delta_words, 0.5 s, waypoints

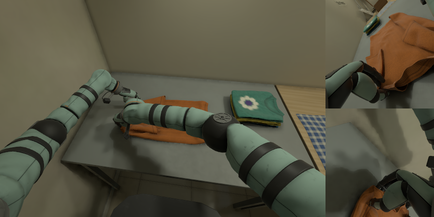R -185 573 352, 4 100 8, -88 0 47, 19, tips 13 23 105, 18 55 105, 3 55 106. L -163 573 486, 0 100 0, -97 0 -25, 16, tips 13 -25 104, 18 -53 105, 3 -54 105. Base. Head 8 46. Camera 597, -1 78 62, 100 1 0

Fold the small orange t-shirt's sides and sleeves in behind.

R left 5 up 33 near 2 tipnear 1 cw 3 tipleft 1 open 13t500496500i500506500m500506500 L left 14 up 28 ccw 3 open 15t500506500i500493500m500494500 B500500500 E500500
